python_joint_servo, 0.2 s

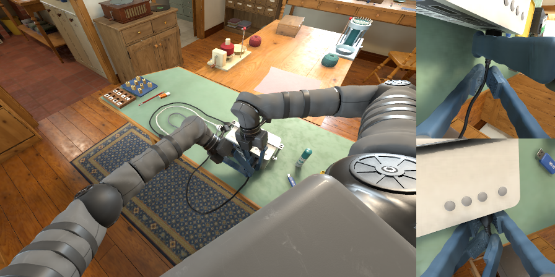R joints 58 74 -79 126 -137 116 81, 296 -366 842, -31 -11 -95, -87 -36 32, 10. L joints 55 -17 -81 56 133 -87 24, 283 -323 848, -67 -50 -55, -53 -21 83, 4. Camera 85 -37 1422, 55 -32 -77, -50 -86 0
right.servo_j([1.011, 1.285, -1.384, 2.197, -2.397, 2.030, 1.421])
right.gripper.move(0.010)
left.servo_j([0.960, -0.296, -1.411, 0.980, 2.321, -1.518, 0.421])
left.gripper.move(0.004)

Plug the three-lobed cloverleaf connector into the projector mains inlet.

right.servo_j([1.009, 1.288, -1.384, 2.194, -2.402, 2.026, 1.422])
right.gripper.move(0.000)
left.servo_j([0.956, -0.288, -1.411, 0.996, 2.311, -1.500, 0.423])
left.gripper.move(0.000)
